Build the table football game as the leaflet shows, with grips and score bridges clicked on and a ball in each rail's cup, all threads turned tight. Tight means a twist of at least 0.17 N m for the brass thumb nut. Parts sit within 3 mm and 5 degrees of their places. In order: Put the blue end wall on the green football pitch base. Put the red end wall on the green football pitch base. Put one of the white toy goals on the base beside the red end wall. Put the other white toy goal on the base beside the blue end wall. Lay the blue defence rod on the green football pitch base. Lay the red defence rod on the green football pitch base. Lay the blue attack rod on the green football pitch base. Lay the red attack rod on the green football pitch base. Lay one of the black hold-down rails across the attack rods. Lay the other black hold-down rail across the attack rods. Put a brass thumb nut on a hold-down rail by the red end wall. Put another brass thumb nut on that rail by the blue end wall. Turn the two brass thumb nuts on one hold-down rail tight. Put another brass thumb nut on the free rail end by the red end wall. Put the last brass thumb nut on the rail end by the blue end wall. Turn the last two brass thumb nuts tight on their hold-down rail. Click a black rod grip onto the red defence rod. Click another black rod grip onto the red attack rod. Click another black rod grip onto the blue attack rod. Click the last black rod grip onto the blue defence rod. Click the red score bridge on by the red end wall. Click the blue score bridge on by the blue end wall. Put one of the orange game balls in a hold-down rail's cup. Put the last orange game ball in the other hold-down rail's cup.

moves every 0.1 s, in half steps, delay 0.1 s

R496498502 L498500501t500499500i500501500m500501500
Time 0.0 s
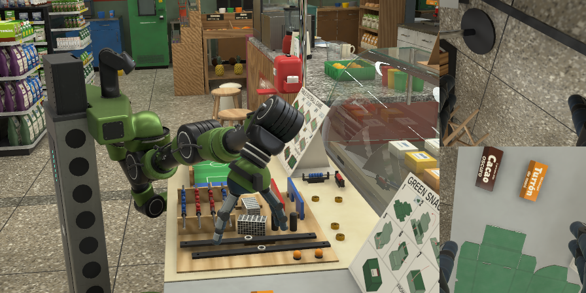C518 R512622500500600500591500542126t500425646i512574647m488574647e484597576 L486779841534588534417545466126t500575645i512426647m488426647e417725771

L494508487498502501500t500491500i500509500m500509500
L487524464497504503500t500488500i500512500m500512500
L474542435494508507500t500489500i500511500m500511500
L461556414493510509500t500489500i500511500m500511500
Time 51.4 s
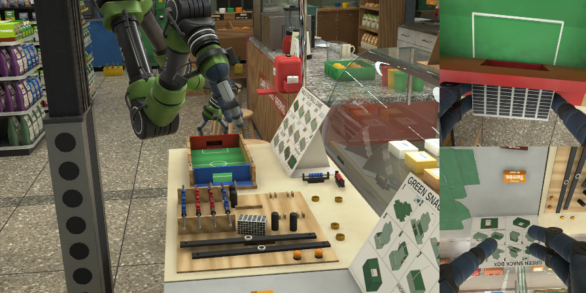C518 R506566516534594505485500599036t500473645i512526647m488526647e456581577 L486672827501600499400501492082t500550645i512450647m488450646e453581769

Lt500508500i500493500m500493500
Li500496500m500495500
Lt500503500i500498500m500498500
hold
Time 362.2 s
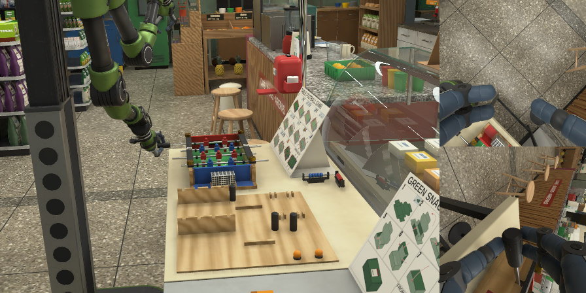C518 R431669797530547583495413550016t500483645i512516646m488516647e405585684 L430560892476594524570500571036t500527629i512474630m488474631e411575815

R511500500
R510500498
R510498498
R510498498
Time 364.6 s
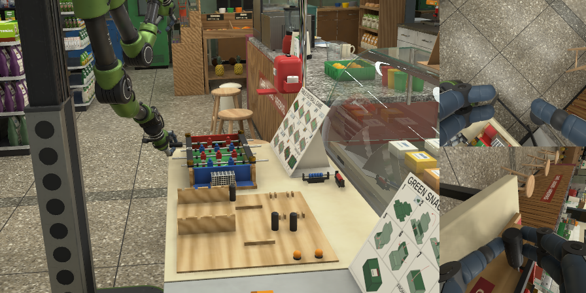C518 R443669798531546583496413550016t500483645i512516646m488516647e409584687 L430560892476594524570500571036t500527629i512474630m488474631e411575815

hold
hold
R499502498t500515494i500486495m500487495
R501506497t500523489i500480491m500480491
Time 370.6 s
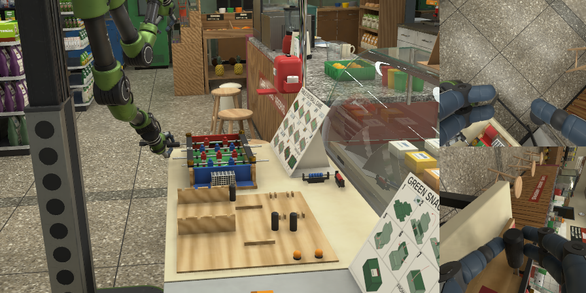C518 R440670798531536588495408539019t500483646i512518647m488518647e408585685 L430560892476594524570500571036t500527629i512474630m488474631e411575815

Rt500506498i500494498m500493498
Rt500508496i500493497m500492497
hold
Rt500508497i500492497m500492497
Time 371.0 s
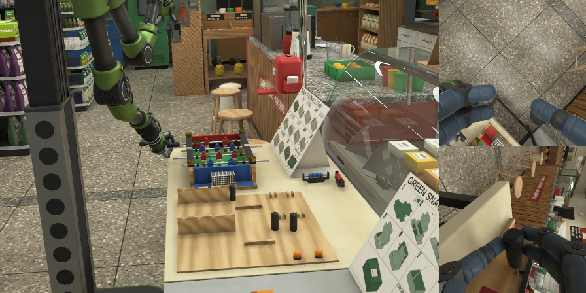C518 R440670798531536588495408539017t500484645i512518647m488518647e408585685 L430560892476594524570500571036t500527629i512474630m488474631e411575815

hold
Rm500492498
hold
hold
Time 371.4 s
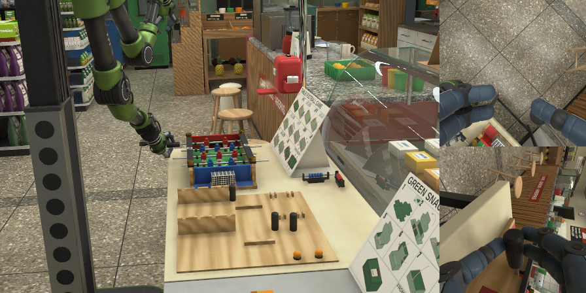C518 R440670798531536588495408539016t500484645i512517646m488518646e408585685 L430560892476594524570500571036t500527629i512474630m488474631e411575815

hold
Rt500504499i500496499m500495499
Rt500501500i500499500m500499500
Rt500499500i500501500m500501500
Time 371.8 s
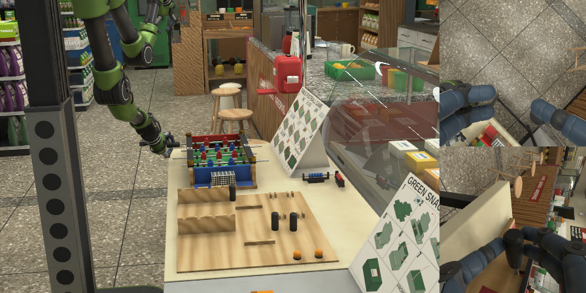C518 R440670798531536588495408539017t500484645i512517646m488518647e408585685 L430560892476594524570500571036t500527629i512474630m488474631e411575815

Rt500497500i500503500m500503500
Rt500496500i500504500m500504500
Rt500493500i500506500m500506500
Rt500494500
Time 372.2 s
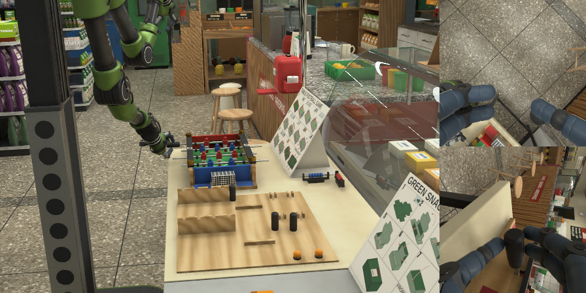C518 R440670798531536588495408539023t500481645i512520647m488521647e408585685 L430560892476594524570500571036t500527629i512474630m488474631e411575815

Rt500495500
hold
hold
hold
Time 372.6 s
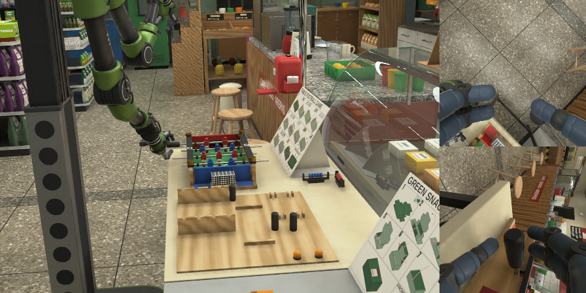C518 R440670798531536588495408539034t500475645i512525647m488525647e408585685 L430560892476594524570500571036t500527629i512474630m488474631e411575815

hold
hold
R495490478
R493480457498504501500
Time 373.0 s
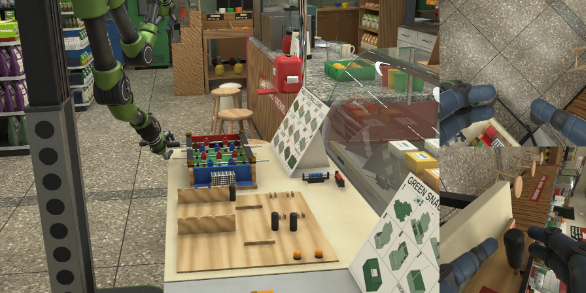C518 R440670798531536588495408539034t500474645i512525647m488526647e408585685 L430560892476594524570500571036t500527629i512474630m488474631e411575815

R499468426491516510500
R509456405487530521500t500498501i500501500m500501500
R525448382484546533500
R539444372483556542500t500499500
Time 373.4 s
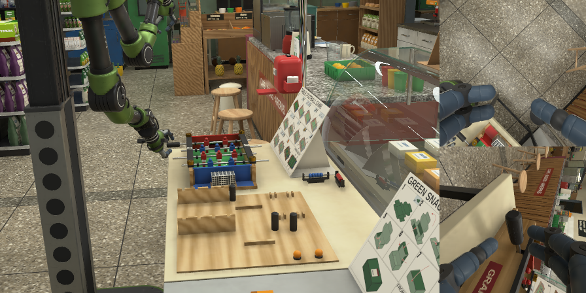C518 R441665787536542583503410544035t500474645i512525647m488526647e405588672 L430560892476594524570500571036t500527629i512474630m488474631e411575815

R551446365486564549500
R557450364493568553500
R562458362500570556500
R566464360509572555500
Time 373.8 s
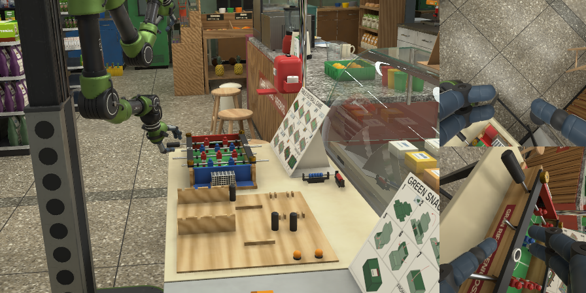C518 R450656763548561563544421543036t500473645i512526647m488526647e402589656 L430560892476594524570500571036t500527629i512474630m488474631e411575815

R568472360517572554500
R570478359526572550500
R572486358535574546500
R573492357541574539500
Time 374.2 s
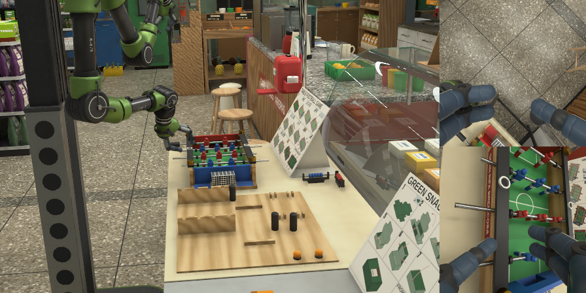C518 R462651738549574547580441509036t500473645i512526647m488526647e395588648 L430560892476594524570500571036t500527629i512474630m488474631e411575815

R573502357545572533500
R574510359548572525500
R573522362552570515500
R572534364553570507500
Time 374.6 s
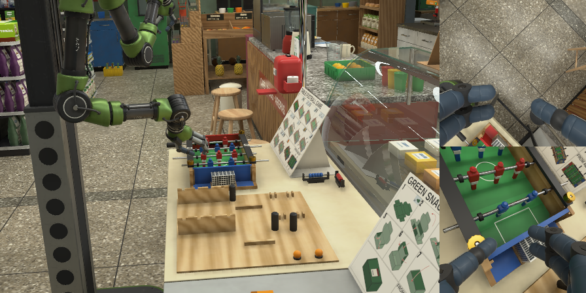C518 R476651713551573545585466459036t500473645i512526647m488526647e383587650 L430560892476594524570500571036t500527629i512474630m488474631e411575815

R570544370550566500500
R568552379546560495500
R560556398537550490500
R550556420528542490500
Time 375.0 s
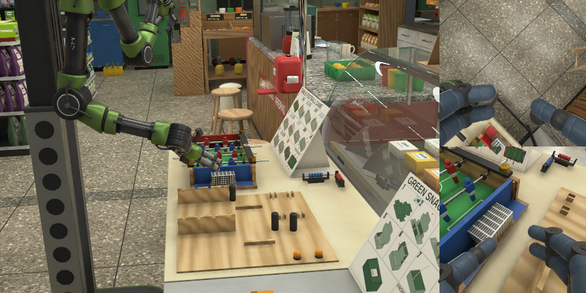C518 R489657691567561543561489422036t500473645i512526647m488526647e384587659 L430560892476594524570500571036t500527629i512474630m488474631e411574815

R540550446520530491500
R527542467512522493500
R514526483507512495500
hold
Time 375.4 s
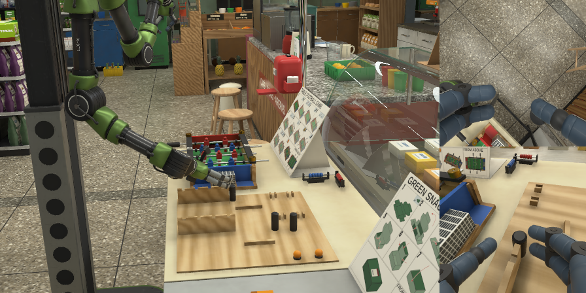C518 R498666680578551537543499410036t500473645i512526647m488526647e393589660 L430560892476594524570500571036t500527629i512474630m488474631e411574815

R500502496
hold
hold
hold
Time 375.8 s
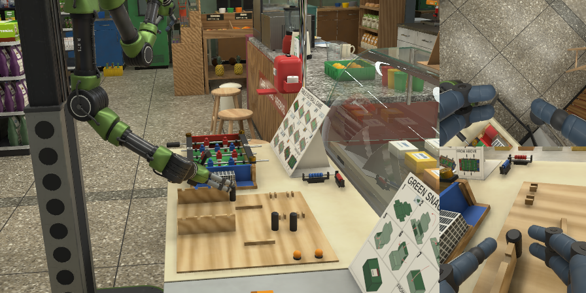C518 R499667679579550535541499409036t500473645i512526647m488526647e394589659 L430560892476594524570500571036t500527629i512474630m488474631e411575815

R505510502501500502500
R509522507
R515532509
R517534508t500504500i500495499m500495499
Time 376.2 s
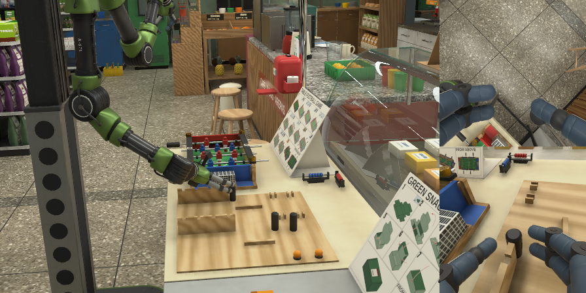C518 R499669679579550535541500409036t500473645i512526647m488526647e396589659 L430560892476594524570500571036t500527629i512474630m488474631e411575815

R516530506t500505500i500494499m500494499
R512522503t500505500i500495500m500494500
R505514502t500505500i500496500m500495500
Rt500505500i500496500m500495500
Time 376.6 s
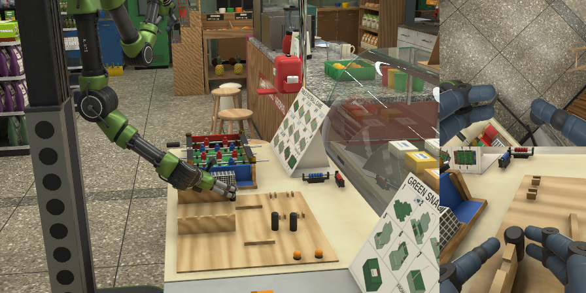C518 R502675681579550535541500409027t500477645i512521646m488521646e403589657 L430560892476594524570500571036t500527629i512474630m488474631e411574815

Rt500505500i500495500m500495500
Rt500505500i500496500m500495500
Rt500499500i500495500m500498500
Rt500503499i500498499m500497499
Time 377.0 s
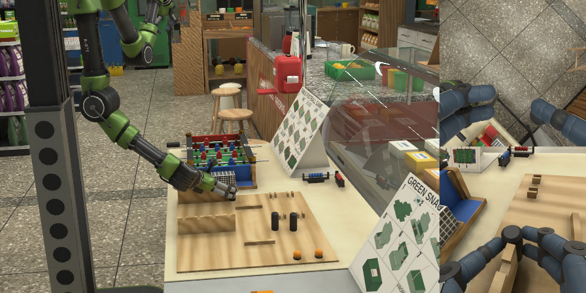C518 R503676681579550535541500409018t500482646i512517647m488517647e404589657 L430560892476594524570500571036t500527629i512474630m488474631e411575815

Rt500509497i500495498m500494498
R497496499t500515494i500492496m500490496
R498480501498496501500i500491496m500490496
R501460506494492502500t500513495i500489497m500488496
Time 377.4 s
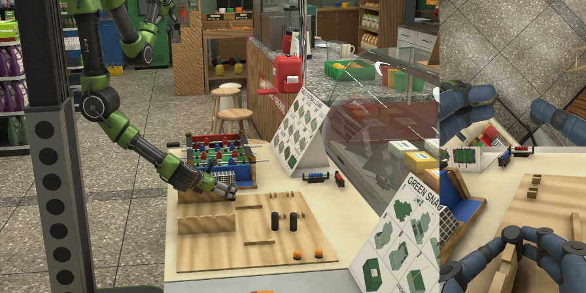C518 R503676681579550535541500409016t500484645i512516646m488516647e403589657 L430560892476594524570500571036t500527629i512474630m488474631e411575815

R506440528481478506500
R505428552467462510500i500489496
R494424577453448507500i500489496
R478428590443442505500
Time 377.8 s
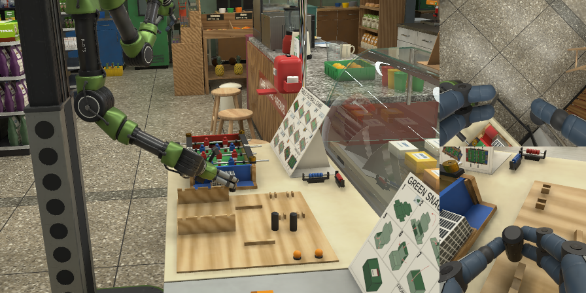C518 R503667686572557539552492415015t500484645i512516647m488516647e399589658 L430560892476594524570500571036t500527629i512474630m488474631e411575815

R456434595439438496500
R439440596440438487500
R422448592442436477500
R411454591445436469500
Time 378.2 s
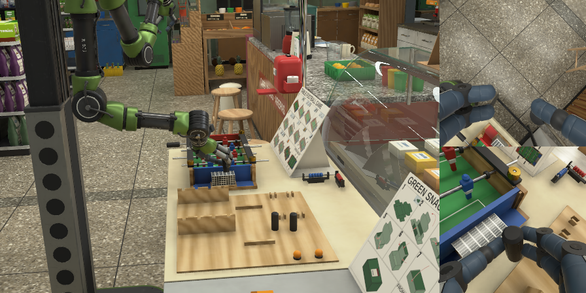C518 R497655703559571540578465447015t500484645i512516646m488516647e395589656 L430560892476594524570500571036t500527629i512474630m488474631e411575815

R401460589452436460500
R394462587458436453500
R386466584466436447500
R382468584475436443500
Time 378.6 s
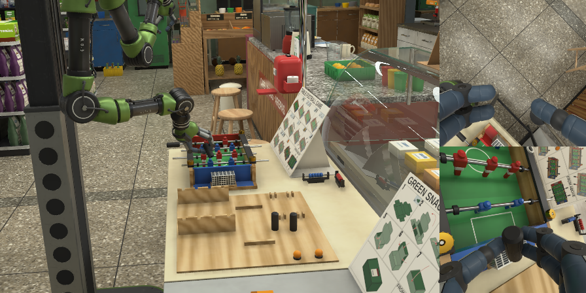C518 R480648719560570540577437494015t500484645i512516646m488516647e389588648 L430560892476594524570500571036t500527629i512474630m488474631e411575815

R379472583485434441500
R378474581494434441500
R384476579504434444500
R392478573512438447500
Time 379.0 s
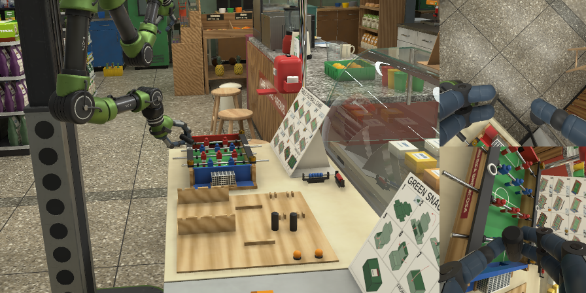C518 R459642735563553557545415529015t500484645i512516646m488516647e389585633 L430560892476594524570500571036t500527629i512474630m488474631e411575815

R409480566516444456500
R422480557518454466500
R444484546514466477500
R460488533511476484500
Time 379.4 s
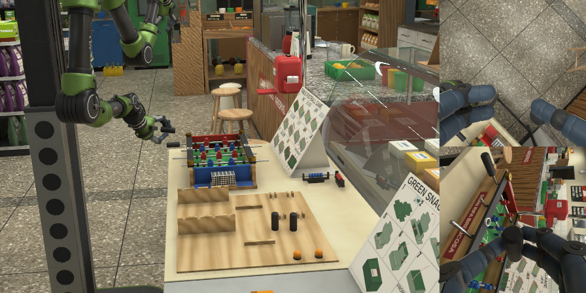C518 R441638748551530580508405530015t500484645i512516646m488516647e396584626 L430560892476594524570500571036t500527629i512474630m488474631e411574815

R477492518508486492500
hold
hold
hold
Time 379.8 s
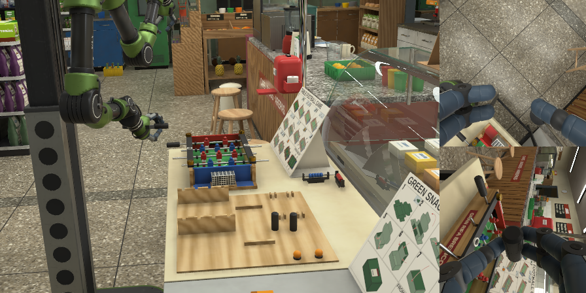C518 R436636752544523587498403526015t500484645i512516646m488516647e398584626 L430560892476594524570500571036t500527629i512474630m488474631e411574815

hold
R499506498e501508502 L497506497e499508498
R497518499e501520502 L497518497e499520498
R497534499e501536502 L498534496e499536498
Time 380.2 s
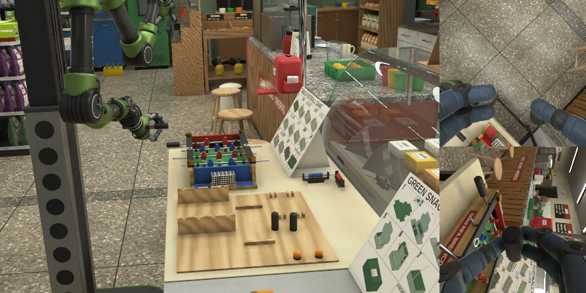C518 R436636752544522587499403526015t500484645i512516646m488516647e397584626 L430561892476594524570500571036t500527629i512474630m488474631e411575815

R499548498e501546502 L498546496e498548496
R499558498e499550503 L498556496e498554494
R499558498e499550503 L499556498e498554494
R498554496e501550502 L499552498e498552496
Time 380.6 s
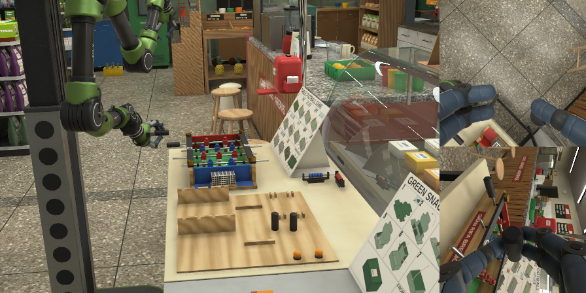C518 R436644752544522587499403526015t500484645i512516646m488516647e397591626 L430569892476594524570500571036t500527629i512474630m488474631e411582814

R498550496e500550500 L497548497e499550498
R498548496e500550500 L497546497e500550500
R497546499e500550500 L497546497e500550500
R497546499e500550500 L498544496e501550502
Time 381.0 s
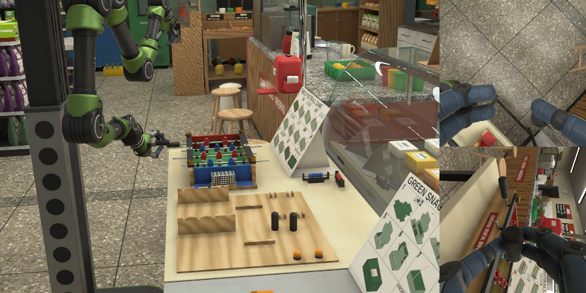C518 R436654752544522587499403526015t500484645i512516646m488516647e397600626 L430578892476594524570500571036t500527629i512474630m488474631e411592813

R497548499e500550500 L498548496e500550500
R499548498e500550500 L498546496e500550500
R498548496e500550500 L497546499e500550500
R499544498e499550498 L497542499e501548502
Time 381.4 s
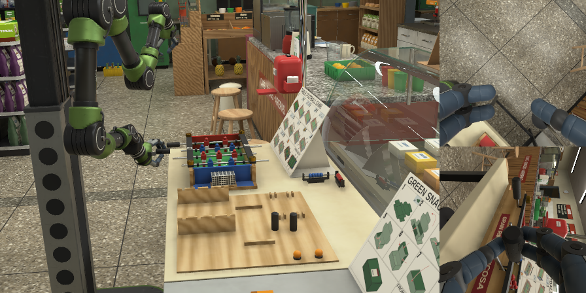C518 R436663752544522587499403526015t500484645i512516646m488516647e398609626 L430587892476594524570500571036t500527629i512474630m488474631e411600814

R498534496e498548496 L497534499e503544507
R499520498e499532498 L498518496e502528506
hold
L498498496
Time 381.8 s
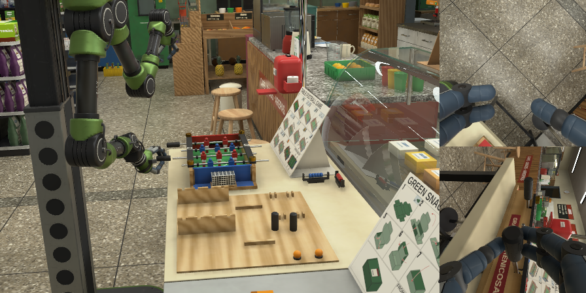C518 R436669752544523587499403526015t500484645i512516646m488516647e397617626 L430594892476594524570500571036t500527629i512474630m488474631e411608815

hold
hold
hold
hold
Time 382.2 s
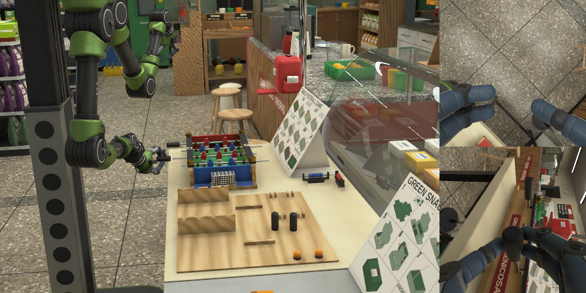C518 R436669752544522587499403526015t500484645i512516646m488516647e397617626 L430594892476594524570500571036t500527629i512474630m488474631e411608815

hold
R499500498499500498500t500511496m500488495
R501500497498502496500
R504500498500506496500
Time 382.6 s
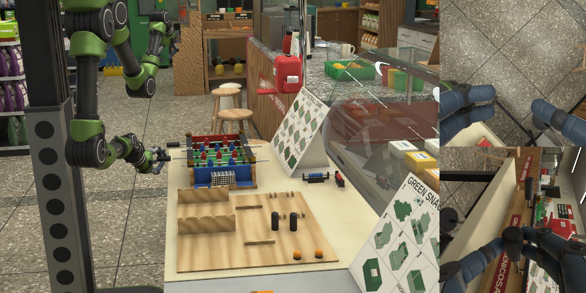C518 R436669752544523587498403526015t500484645i512516646m488516647e397618626 L430594892476594524570500571036t500527629i512474630m488474631e411608815

R506500498500506496500
R506500498500506496500
R508500499
R510500498
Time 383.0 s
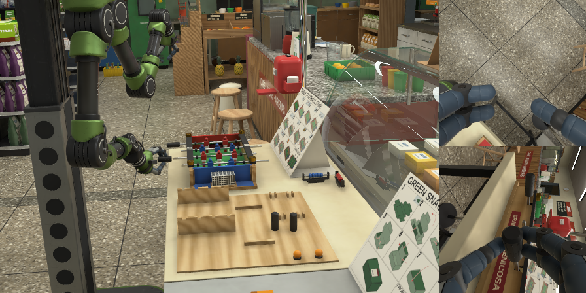C518 R437670752547522585497404526015t500484645i512516646m488516646e398618627 L430594892476594524570500571036t500527629i512474630m488474631e411608815

R513500499
R511500500
R511498500
R511498500
